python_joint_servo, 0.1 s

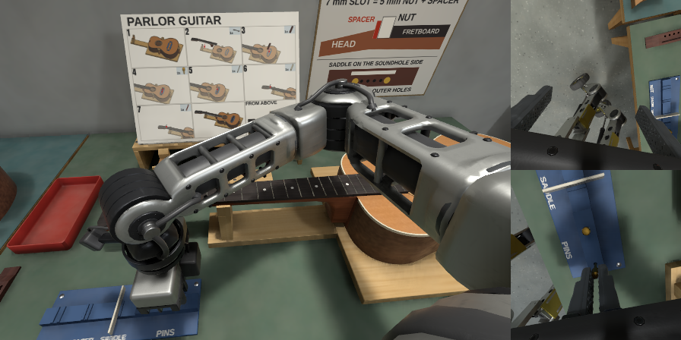R joints 80 21 -94 117 -102 88 31, 319 -22 876, 0 0 -100, 91 -42 0, 8. L joints 148 90 -126 135 -74 105 -92, 269 328 1033, 0 -1 -100, 65 -76 1, 110. Torso joints 399. Base. Head -30 41. Camera 113 -42 1280, 65 -38 -66, -50 -87 0
right.servo_j([1.396, 0.365, -1.642, 2.035, -1.777, 1.527, 0.540])
right.gripper.move(0.008)
left.servo_j([2.589, 1.573, -2.203, 2.361, -1.286, 1.835, -1.610])
left.gripper.move(0.110)
torso.move(0.399)
base.move(0.000, 0.000, 0.000)
head.move(-0.524, 0.716)

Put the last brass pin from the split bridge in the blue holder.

right.servo_j([1.391, 0.365, -1.646, 2.033, -1.783, 1.524, 0.539])
right.gripper.move(0.000)
